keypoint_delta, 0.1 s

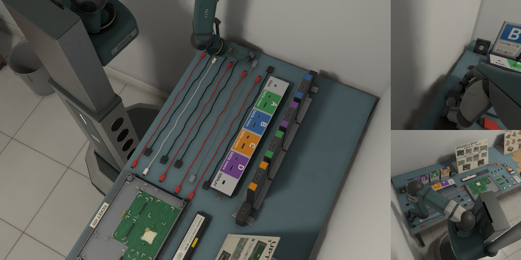R 83 1434 1037, 24 86 45, 88 0 -48, 9, tips 22 29 107, 18 62 108, 6 44 66. Base. Camera 1431, -7 89 45, 100 7 0

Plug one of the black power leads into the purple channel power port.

R499504499508500494492500503t497510495i502489495m500500498 B500500500
